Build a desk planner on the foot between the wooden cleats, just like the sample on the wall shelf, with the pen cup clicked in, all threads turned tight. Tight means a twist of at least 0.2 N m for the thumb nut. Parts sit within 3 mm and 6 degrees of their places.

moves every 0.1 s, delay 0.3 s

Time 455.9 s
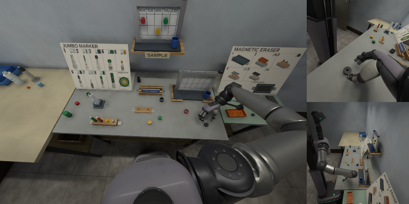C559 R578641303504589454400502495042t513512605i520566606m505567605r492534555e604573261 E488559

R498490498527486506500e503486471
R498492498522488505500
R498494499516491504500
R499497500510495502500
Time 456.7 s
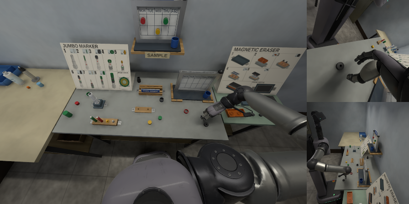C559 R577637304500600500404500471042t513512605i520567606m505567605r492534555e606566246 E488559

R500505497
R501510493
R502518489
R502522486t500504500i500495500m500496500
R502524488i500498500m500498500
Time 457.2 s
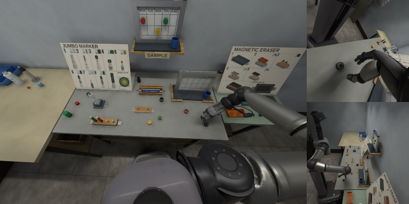C559 R577638304500600500404500471042t513512605i520567606m505567605r492534555e606566246 E488559

R501522490t500506499i500497499m500498499r500500498
R500518494t500505500i500494500m500495500r500500501
R500514496t500504500i500495500
Rt500504500i500495500
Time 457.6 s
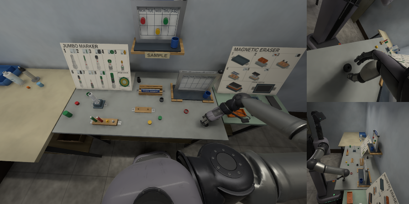C559 R578646300500600500404500471035t513516605i520564605m505564605r492534555e606566245 E488559

Rt500504500i500494500m500495500
Rt500504500m500495500
Rt500504500i500495500m500495500
R499500500t500499500i499500500m500495500
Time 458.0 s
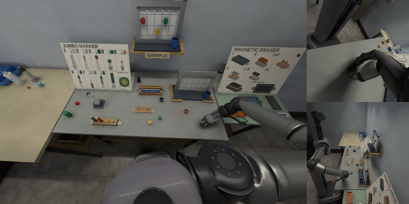C559 R578649298500600500404500471025t513521605i520557605m505559605r492534556e606567246 E488559

Rm500495500
Rt500505499i499496499m500499499r500500499
Rt500510498i500494499r500500498
Rt500508498i500496499r500500497
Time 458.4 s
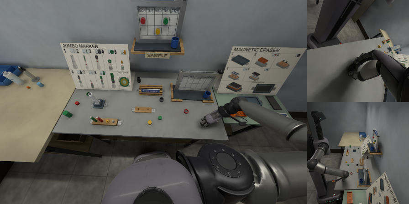C559 R578649298500600500404500471022t513520605i520556606m505553606r492534556e606567246 E488559

hold
Rt501505499m500498500r500500498
Rr500500498
R499498500
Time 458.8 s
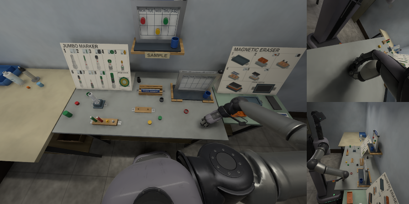C559 R578649298500600500404500471020t512522604i520555606m505555605r492534553e606567246 E488559

R499496500
R499492500
R499487500t502506499i499496499r500501499
R497482506
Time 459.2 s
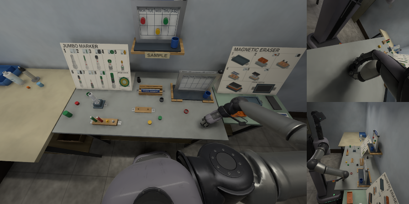C559 R578649298500600500404500471021t512522604i520555606m505554605r492534551e606566246 E488559

R493479514
R487477528500499500500i500495499
R480476542m500498499
R476475552499498500500t500507499
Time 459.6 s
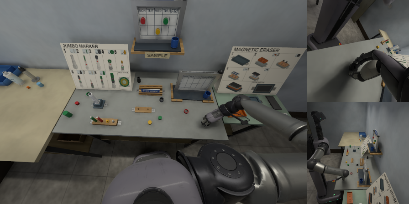C559 R578644300500600500404500471020t513522604i520555606m505554605r492535550e606566245 E488559

R473475558i499495499
R472474559500498500500r500500499
R471473559
R471468556501498500500
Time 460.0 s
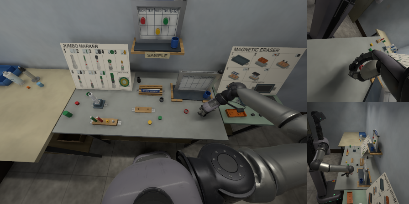C559 R571636315500600500405500469020t513522605i521555606m506554605r492535550e605570257 E488559

R471462551
R471455546500498500500e477503543
R471449541e475500542
R471446538500498500500e472497541
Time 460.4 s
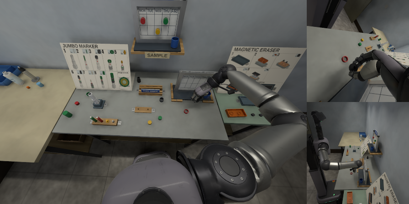C559 R563628332500600500405500467020t513522605i520555606m506554605r492535550e601574270 E488559

R470446536
R469450537500498500500
R466456539t502507498
R468465536501498499500
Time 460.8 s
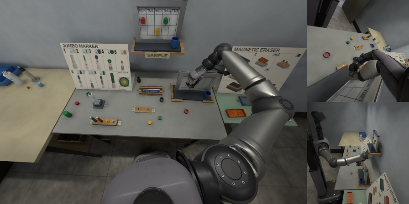C559 R553609348500600500406499465020t513522605i520555606m506554605r492535549e591573288 E488559

R473475529501498499500
R481485519
hold
R495496503
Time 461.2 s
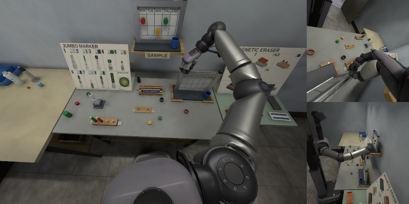C559 R543597360500600500407500463020t513522604i520555606m506554605r492535549e577568301 E488559

hold
hold
R499499499
hold
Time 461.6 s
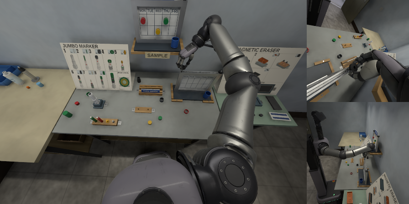C559 R540595363500600500407500463020t513522604i520555606m506554605r492535549e573567304 E488559

hold
hold
hold
R500499498
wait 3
R499500499
hold
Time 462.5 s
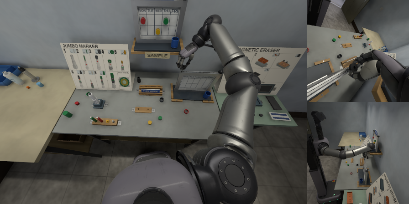C559 R541595363500600500407500463020t513522604i520555606m506554605r492535549e573567303 E488559

R498502500
R498503500
R498503500
R499502500
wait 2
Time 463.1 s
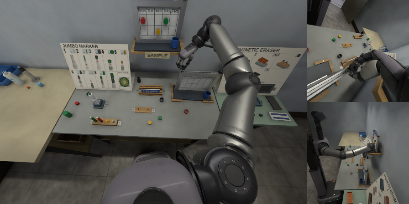C559 R540596363500600500407500463020t513522604i520555606m506554605r492535549e573567304 E488559

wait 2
R499500499
R499500500t500506499i499494498
R499501500
R499503500
R499505499
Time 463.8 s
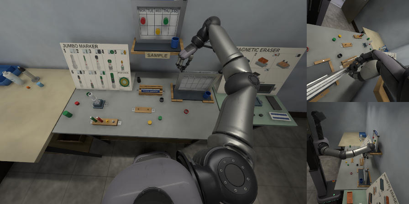C559 R540597363500600500407500463020t513522604i520555606m506554605r492535549e573567304 E488559

R499507499
R499508499
R499507499
R499505499
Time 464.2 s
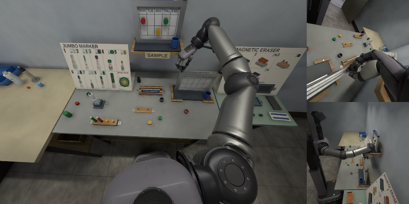C559 R540598363500600500407500463020t513521605i520554605m506554605r492535549e573568304 E488559

hold
hold
hold
R500500499
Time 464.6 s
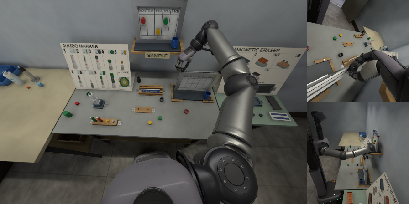C559 R540601363500600500407500463020t513521605i520554605m506554605r492535549e573569304 E488559

hold
hold
R500500499
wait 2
R500500499500522500500t503512497i499493498m500498499e521507486
R500500499500545500500t503517495i498491497m500495498r500500499
R501500499500562500500r500501498
R500499498500569501500i498490497
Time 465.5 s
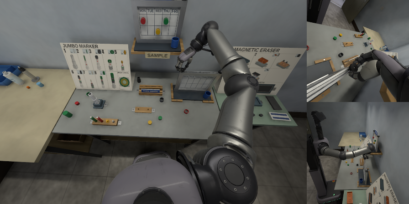C559 R541601363501600500405501467020t512521604i520554605m506554605r492535549e575569303 E488559

R499499498500571501500
R499499498501571502500e531498464
R498499498501571502500
R498500498502571502500
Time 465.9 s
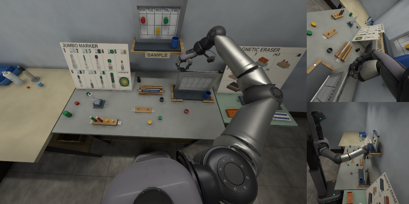C559 R541600363502600499408502540019t512523604i520555605m506554605r492536548e589569290 E488559

R498499498502571501500e501498499
R497499498502571501500
R497499499501571500500
R497499499501572500500t504511498i499492498r500500499
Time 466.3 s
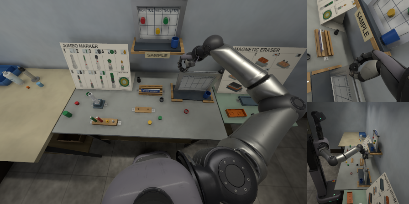C559 R541601363501600498456502590019t512523604i520555605m506554605r492536548e594569284 E488559

R497499500501572499500t501504499i500497499m500498499r500500499e467496536
R497499500502564499500t500499500i500501500m500501500r500500501
R497499500502527499500t500498500i500503500m500502500r500500501e485494514
R498499500501483499500t501497500i500504500m500503500
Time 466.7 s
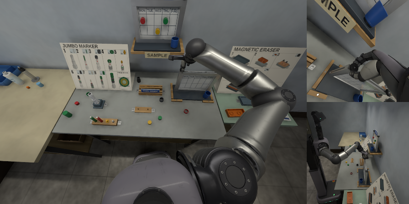C559 R541601363499600498544502590020t511522604i520555605m506554605r492536547e587567292 E488559

R499499499500450500500t501497500i500505500m500504500
R500499498500435500500t501497500
R500499498501431500500t501499500
R499498499502429500500i500501500m500501500r500499504e521509474
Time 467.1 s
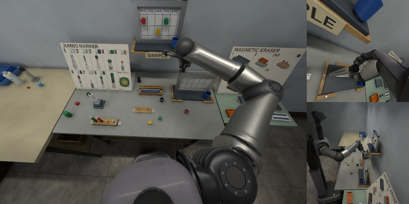C559 R541601363500600499547501588027t511519604i520559605m506558605r492536548e587566292 E488559

R499498500502429501500t501500500m500501500
R499498500501429501500r500499505
R500497501501429501500r500499504
R499497501501430502500r500499503
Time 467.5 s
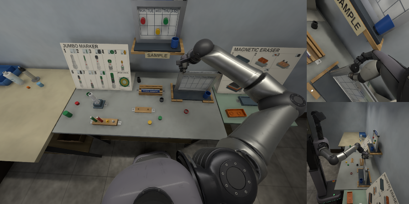C559 R541602363501600498470502595030t512518604i520561605m506560605r492535551e594568284 E488559

R498497501502429502500r500499502
R498498500501429502500t500504500i500496500m500496500e466504537
R498499500501428502500i500495500
R498499499501432501500t500504500i500495500m500496500
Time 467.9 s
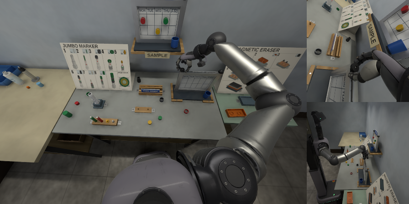C559 R541601363502600498415502553030t512518604i520561605m506561605r492534555e592568286 E488559

R497499498500451501500t500504500i500494500m500495500
R498498498500473501500i500499499
Rt500499500m500495500
Rt500503499i500497499m500499499
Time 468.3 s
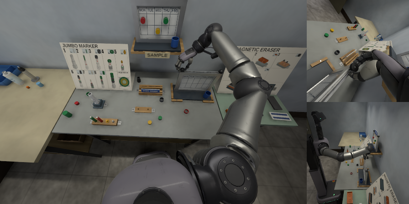C559 R541601363500600500404500471022t513521604i520556606m506556605r492534555e576568301 E488559

Rt500509498i499494499m499497498r500500499
Rt500510498r500500497
R500499499500512499500t500512497i499494499m500496498
R500499499500534499500
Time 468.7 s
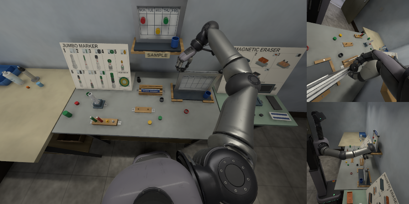C559 R541601363499600500407499463021t513521604i520555605m505554605r492534555e574568303 E488559

R500499499500554499500i499493498r500500498e545505465
R500499499501565500500t501512497m500495498r500500498
R499499499501569501500t502513497i499492498m499494498r500500498
R499499499501571501500t502514496i499491498m499493498r500500498
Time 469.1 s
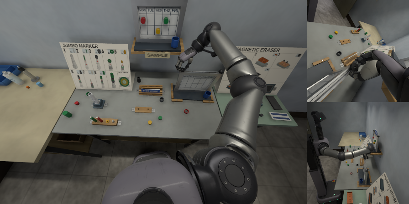C559 R541601363501600500400501491019t512523604i520555605m506554605r492534552e581568298 E488559

R499499499501571502500r500500498
R498499499501571502500r500501498e515498480
R498499499501570501500t503514496
R498499499501570501500
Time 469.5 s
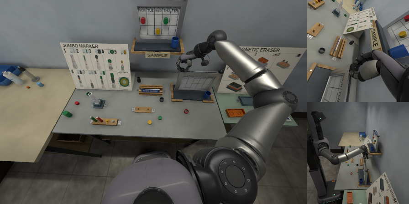C559 R541601363502600499425502566018t512523604i521554605m505554605r492534549e593568285 E488559

R498499500502571500500t504514496m500493497r500501499e487495517
R498499500502572500500
R498499500501572499500t502507499i499496499m500496499e470494534
R499499500501572499500t499500500i500501500m500500501r500499501
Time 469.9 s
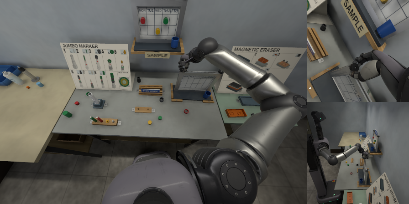C559 R541601363500600498494502600018t511523604i521554605m505554605r492535548e593566285 E488559

R498499500501547499500t500499500i500502500m500502500
R498499499501504499500t501498500i500503500m500503500
R499499499500464499500t501497500i500504500m500504500e520506481
R501499498500441499500t501496500i500506500m500505500r500500502
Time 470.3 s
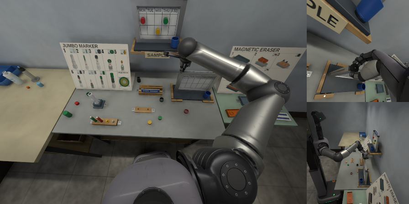C559 R541601363499600500565501576021t510521604i521555605m505555606r492535548e583564296 E488559

R500499498500433499500t501497500r500500504
R499498498501430500500t502499500i499503500r500499505
R499498499501429500500r500500504
R500498500501429501500r500500503
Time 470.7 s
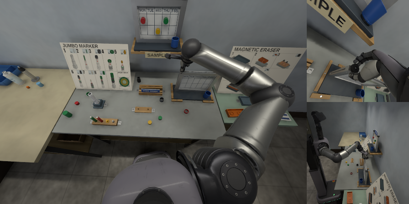C559 R541601363500600499520501598030t511518604i521560605m505561605r492534550e590566288 E488559

R500498501501429501500e499508503
R500498501501429501500
R499499501501429502500
R498499501501429502500
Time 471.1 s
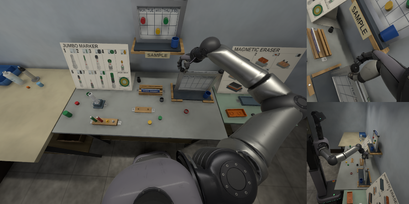C559 R541601363501600498443502582031t513518604i520561605m505562605r492534555e594567284 E488559

R498498500501428502500t500505500i500495500m500495500
R498498500501428502500
R497498499501440502500i500494500m500495500
R497498498501462501500t500504500i500494500m500495500
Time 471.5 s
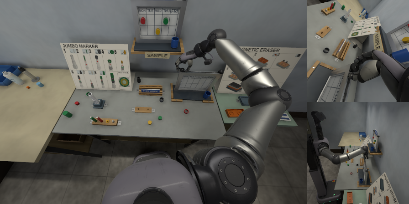C559 R541601363501600499401501515029t513519604i520561606m505561605r492534555e586569294 E488559

Rt500499500i500496500m500495500
Ri500500499m500495500
R500499498
Rt500508499i500495499m500498499
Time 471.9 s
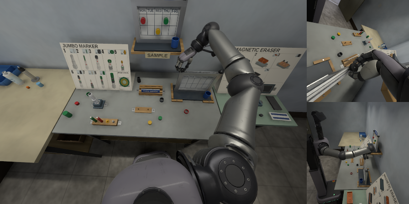C559 R541601363499600500407499464021t513521605i520555606m505554606r492534555e574567303 E488559

R500499499500504499500t501514497i499492499m500496498r500500498e503503499
R500499499500523499500t500510498i499494499m500497498e520505488
R500499499500544500500t501510498i499494499m500496498r500500497
R500499499500561500500t502511497i499493498m500495497
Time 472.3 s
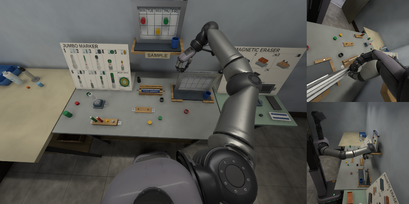C559 R541601363500600500407500463020t513521605i520554606m505553606r492534555e574567303 E488559

R500499499500568501500t502513497i499492498m500494498r500500498
R500499499500570501500t502514496m500493497r500500498e538501459
R499499498501571501500t503515496i498490497m500492497r500500498
R499499498501571501500t503516496r500500498
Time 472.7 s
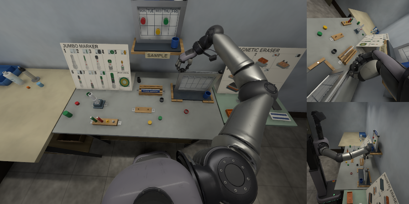C559 R541601363502600500402502520019t512522604i520554606m505553605r492534552e587568293 E488559

R498499498502571501500r500500498
R498499498502571501500t504515496r500501498
R498499498502571501500e492497511
R498499499502571501500
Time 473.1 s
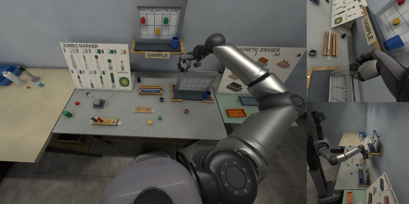C559 R541601363502600498447502585019t511523605i520554606m505553605r492534549e594567283 E488559

R497499499502571500500t503512497i499492498m500494498
R497499499501572499500t501504499i500497499m500498499
R497499499501565499500t500499500i500501500m500501500
R497498500501527499500t500498500i500502500m500502500e484497515
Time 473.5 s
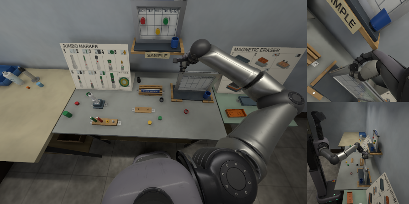C559 R541601363499600498515502599019t512523605i520554606m505553605r492535548e592566286 E488559

R498499500501483499500t501497500i499504500m500503500
R500499499501450499500t501496500i500505500m500503500
R501498498500435499500t501496500i500505500m500505500r500499504
R500498498501431500500t501498500r500499505
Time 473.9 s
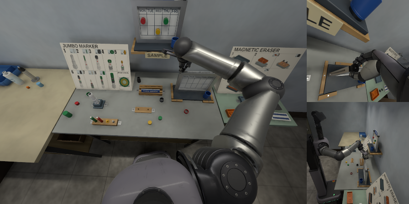C559 R541601363499600499561501579024t511520605i520556606m505557606r492535548e585564295 E488559

R499498499501429500500r500499505e522510473
R499498500501429501500r500500504
R500498500501429501500
R500498501502429501500m500499500
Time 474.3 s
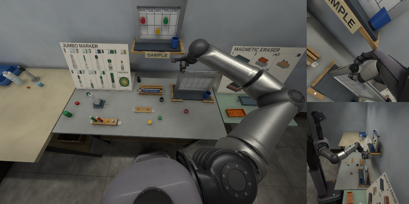C559 R541601363500600498490502599032t512517605i520561606m505562606r492534552e593566285 E488559

R499498501502429502500
R498499501501429502500e475504531
R498498500501429502500t501505500i500494500m500495500r500500501
R497499500501428501500m500494500
